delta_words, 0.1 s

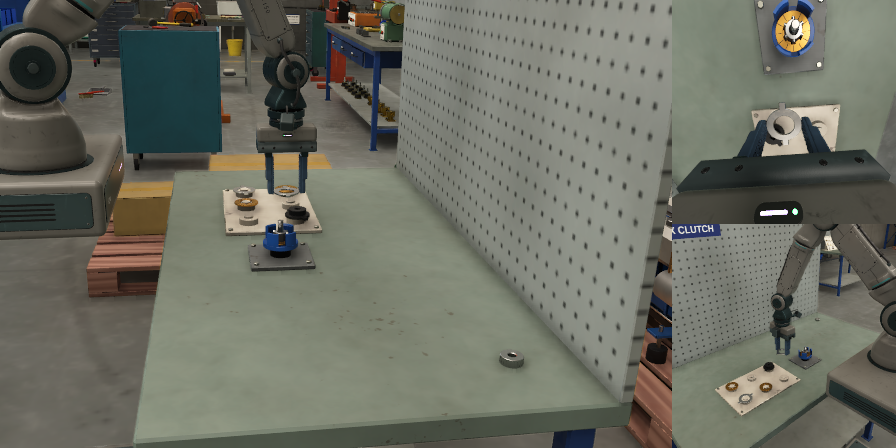R -86 397 1367, 1 100 1, -98 1 -17, 49. Base. Camera 498, 1 33 95, 100 -2 0

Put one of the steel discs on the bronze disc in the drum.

R left 2 near 57 tipnear 1 cw 1 close 10 B500500500
